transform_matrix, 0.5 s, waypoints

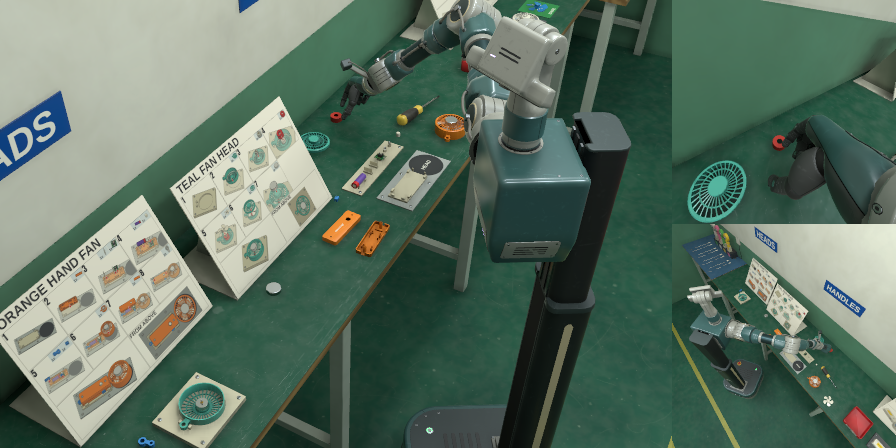R 341 -747 80, 45 2 -89, 3 -100 -1, 30, tips 15 16 125, 15 78 125, 6 44 74, -10 40 66, -21 39 59. Base. Camera 419 1184 1337, -2 -75 -66, -100 3 0
matrix: 0.894 0.026 0.448 0.341 0.018 -1.000 0.021 -0.747 0.448 -0.011 -0.894 0.080; gripper: 0.030; thumb: 0.015 0.016 0.125; index: 0.015 0.078 0.125; middle: 0.006 0.044 0.074; ring: -0.010 0.040 0.066; little: -0.021 0.039 0.059
base: 0.000 0.000 0.000

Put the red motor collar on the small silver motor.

matrix: 0.896 -0.034 0.442 0.335 -0.035 -0.999 -0.005 -0.817 0.442 -0.011 -0.897 0.062
base: 0.000 -0.001 0.000
